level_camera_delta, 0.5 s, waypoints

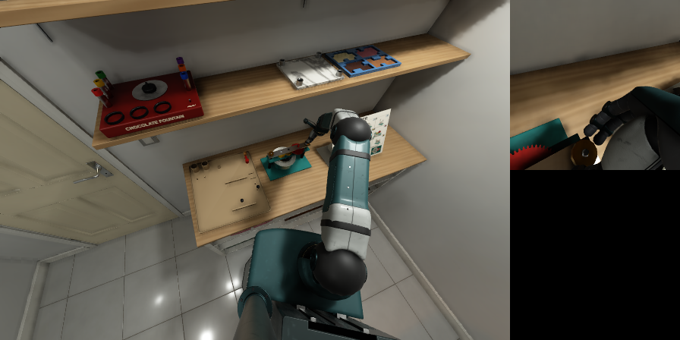R 325 787 692, -33 94 -11, 59 30 75, 36, tips 15 21 124, 24 72 126, 7 72 126. Base. Head 10 58. Camera 963, 0 85 53, 100 0 0

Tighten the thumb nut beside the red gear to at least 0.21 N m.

R495504500501465485499t500500500i500500500m500500500 B500500500 E501500
